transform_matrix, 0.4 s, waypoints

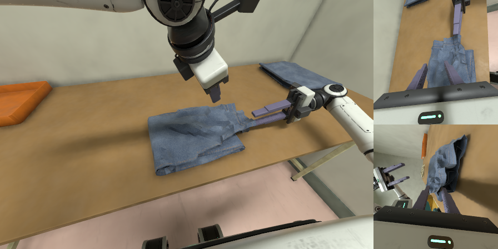R 433 -320 874, 1 96 -27, 0 -27 -96, 40. L 459 -137 995, 46 -41 -79, -88 -29 -37, 56. Base. Head -10 46. Camera 149 -14 1186, 68 -12 -72, -17 -98 0
right matrix: 1.000 -0.003 0.009 0.433 -0.009 -0.275 0.962 -0.320 0.000 -0.962 -0.275 0.874; gripper: 0.040
left matrix: 0.079 -0.883 0.462 0.459 -0.866 -0.290 -0.407 -0.137 0.493 -0.368 -0.788 0.995; gripper: 0.056
base: 0.000 0.000 0.000
head: -0.174 0.803

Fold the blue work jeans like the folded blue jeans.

right matrix: 1.000 -0.001 0.010 0.433 -0.010 -0.274 0.962 -0.323 0.002 -0.962 -0.274 0.880; gripper: 0.047
left matrix: 0.079 -0.884 0.462 0.459 -0.866 -0.290 -0.407 -0.137 0.493 -0.368 -0.788 0.995
base: 0.000 0.000 0.001
